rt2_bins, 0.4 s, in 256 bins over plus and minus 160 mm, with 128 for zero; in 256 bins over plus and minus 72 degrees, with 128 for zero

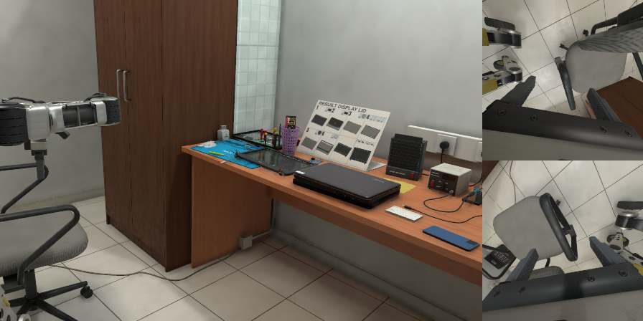R 470 -158 854, 14 7 -99, -96 -23 -15, 100. L 377 98 913, 19 -5 -98, 98 -3 19, 100. Base. Camera -979 -591 1320, 94 -18 -29, -17 -98 4

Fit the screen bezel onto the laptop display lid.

0 165 108 91 128 118 146 23 161 75 82 114 122 167 23 128 128 128
